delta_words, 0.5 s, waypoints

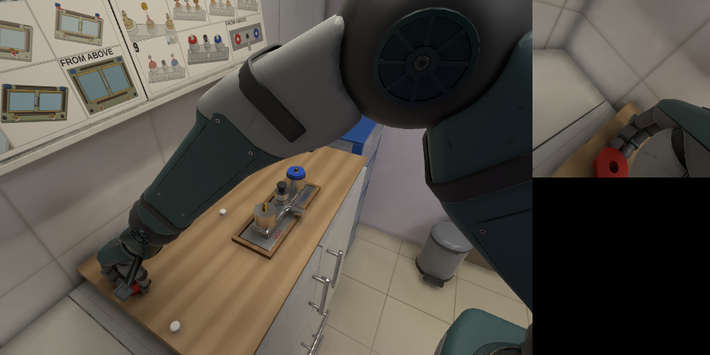R -270 481 303, -2 100 1, -93 -2 38, 38, tips 15 18 124, 24 71 126, 6 72 125. Base. Camera 553, -1 61 80, 100 2 0

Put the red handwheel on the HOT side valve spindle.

R right 5 up 10 away 2 tipaway 0 close 15t502521496i499489498m500490497 B500500500
